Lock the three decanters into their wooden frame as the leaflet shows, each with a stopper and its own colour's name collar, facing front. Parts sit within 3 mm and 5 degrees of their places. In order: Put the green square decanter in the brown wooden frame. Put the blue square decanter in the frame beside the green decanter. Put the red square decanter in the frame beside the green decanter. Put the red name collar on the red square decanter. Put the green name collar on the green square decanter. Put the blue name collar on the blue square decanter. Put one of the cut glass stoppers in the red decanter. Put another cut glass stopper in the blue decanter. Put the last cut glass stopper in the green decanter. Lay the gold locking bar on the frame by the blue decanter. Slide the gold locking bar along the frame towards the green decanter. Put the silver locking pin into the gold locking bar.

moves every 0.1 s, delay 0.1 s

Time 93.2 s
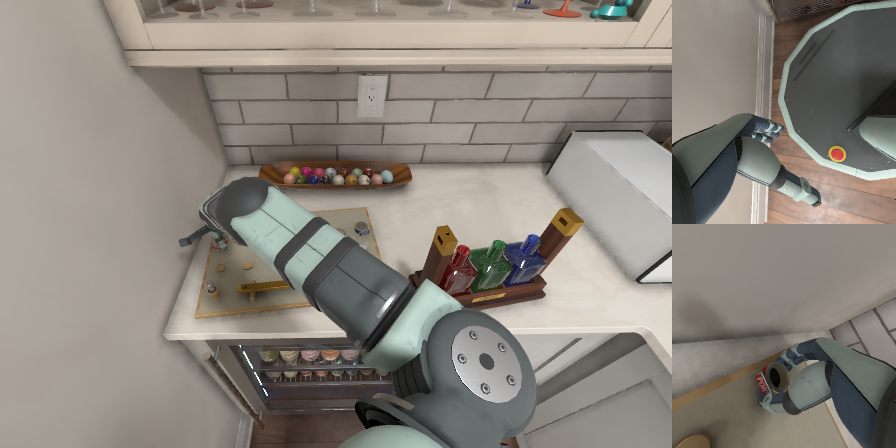C546 R420654388500600499449500586041t513510605i520563606m505563606r491534555e473567322 L475770189548580463563440451080t513510603i518411604m503411605r489410602e455648200 E448545

Rt501515498i499496499m500494498r500500497
Rt501512499m500495499
Rt501512498i500495499r500500498
Rm500494498r500500498
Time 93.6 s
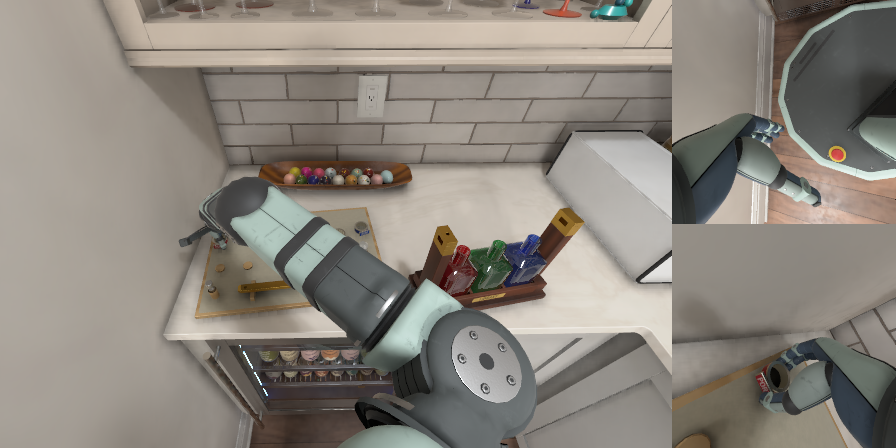C546 R420654388500600499449500586038t513512604i520563605m505563605r491534553e473567322 L475770189548580463563440451080t513510603i518411604m503411605r489410602e455648200 E448545

Rt501512498r500500498
Ri499494499m500493498r500500498
Rr500500498
R501498499t501513498r500501498
R501493499i499494499r500501498
